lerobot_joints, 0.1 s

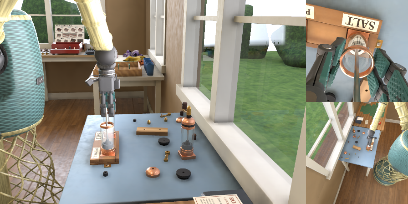R joints 141 16 37 134 -64 -37 78, 491 -43 935, 1 0 -100, -6 100 0, 46. Torso joints 614. Base. Camera 711 -1111 1310, -3 95 -30, 100 4 1
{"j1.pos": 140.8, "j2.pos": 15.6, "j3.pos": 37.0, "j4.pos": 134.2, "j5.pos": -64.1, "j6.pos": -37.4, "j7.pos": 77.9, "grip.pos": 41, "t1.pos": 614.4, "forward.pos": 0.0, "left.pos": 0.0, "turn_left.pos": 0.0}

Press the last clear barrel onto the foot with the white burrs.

{"j1.pos": 139.8, "j2.pos": 14.7, "j3.pos": 36.1, "j4.pos": 134.1, "j5.pos": -65.3, "j6.pos": -36.1, "j7.pos": 78.7, "grip.pos": 33, "t1.pos": 613.0, "forward.pos": 0.0, "left.pos": 0.0, "turn_left.pos": 0.0}
